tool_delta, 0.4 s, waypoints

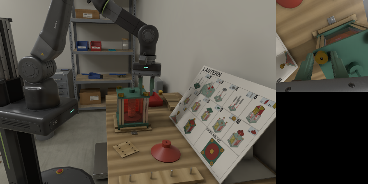R 40 235 693, 0 100 0, -99 0 14, 32. Base. Camera 406, 1 32 95, 100 -3 0

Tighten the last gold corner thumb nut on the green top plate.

R500499501500500398500 B500500500
